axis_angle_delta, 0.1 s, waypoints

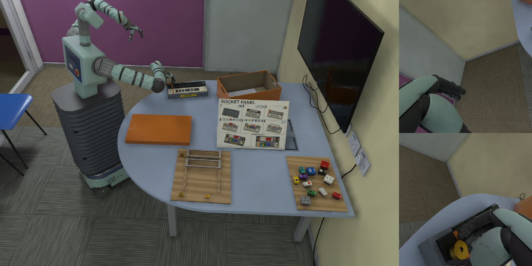R 535 -190 62, 0 -1 -100, 98 -18 0, 31, tips 13 16 104, 20 59 106, 5 59 105. L 460 101 332, 0 0 -100, -100 0 0, 81, tips 13 10 103, 18 -89 104, 3 -89 105. Base. Camera -565 -1852 1419, 47 56 -68, 77 -63 2

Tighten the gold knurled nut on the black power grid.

right rotation: 0.00 0.00 1.00 26.5; gripper: 3.8; thumb: 0.0 -0.1 0.0; index: 0.0 0.6 -0.1; middle: 0.0 0.4 0.0
left position: 0.0 0.0 0.0; rotation: -0.97 -0.10 -0.24 0.1
base: 0.1 0.0 0.0
